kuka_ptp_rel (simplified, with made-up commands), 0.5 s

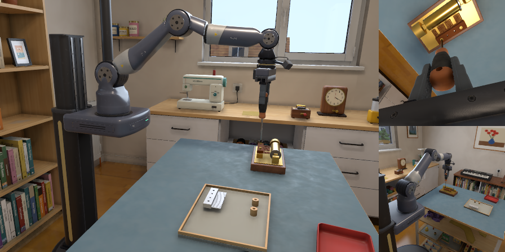R joints -4 61 33 0 86 -165, 697 44 241, 0 1 -100, -20 -98 -1, 31. Torso joints 580. Base. Camera 779 -1085 422, -31 92 -26, 95 32 2

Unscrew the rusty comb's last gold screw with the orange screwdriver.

PTP_REL {A1 -0.03, A2 -0.19, A3 -0.54, A4 0.06, A5 0.66, A6 39.48}
GRIP(21.4)
